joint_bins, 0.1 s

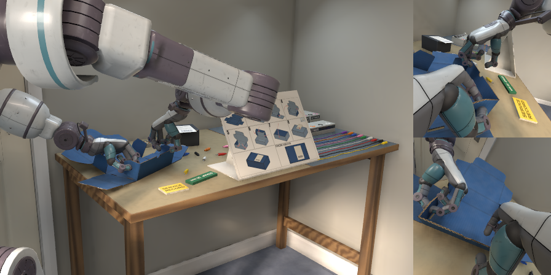R joints 71 49 -70 87 85 -56 -31, 725 -226 72, -5 -8 -100, 48 87 -9, 26, tips 24 26 134, 25 91 136, 8 54 93. L joints 84 32 -111 94 63 1 65, 605 -135 39, -31 -70 -65, -88 47 -8, 0, tips 27 -44 134, 28 -63 135, 9 -56 78. Torso joints 539. Base. Camera -805 -580 557, 96 13 -26, 14 -99 1

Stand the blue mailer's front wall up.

131 119 124 118 123 121 126 52 128 130 128 128 126 128 128 128 128 129 127 126 127 129 130 129 0 128 128 127 128 128 128 128 128 128 128 128 128 128
